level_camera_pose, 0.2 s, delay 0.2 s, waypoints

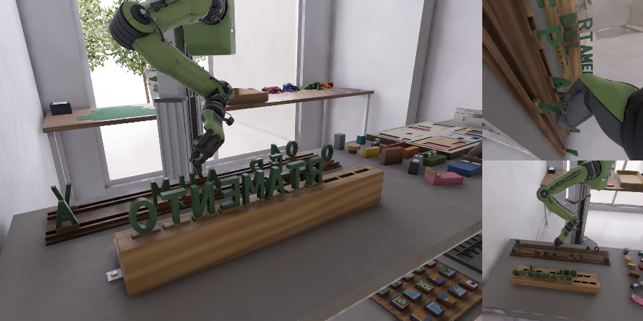R -126 249 749, -61 71 -35, 50 0 -87, 7, tips 15 31 124, 16 64 125, 6 44 74, -10 40 66. Base. Camera 321, -1 32 95, 100 3 0
R469562437439571465550500413007t500500500i500500500m500500500r500500500 B500500500

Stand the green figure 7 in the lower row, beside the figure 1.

R469562437440571465550499413000t499506500i500493500
